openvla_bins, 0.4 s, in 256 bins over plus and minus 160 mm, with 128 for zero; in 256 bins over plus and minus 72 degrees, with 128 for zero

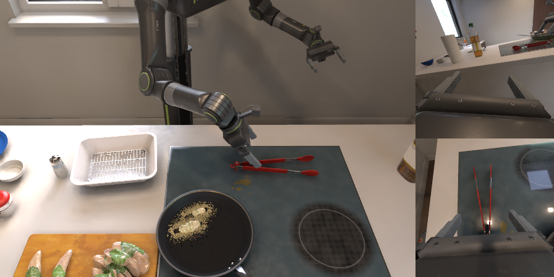R 145 34 1023, 57 57 59, 1 71 -70, 110. L 514 -312 1389, 16 75 -64, -94 31 12, 110. Camera 844, 0 -70 -71

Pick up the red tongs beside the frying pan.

130 131 131 128 128 128 162 128 128 128 128 128 128 255
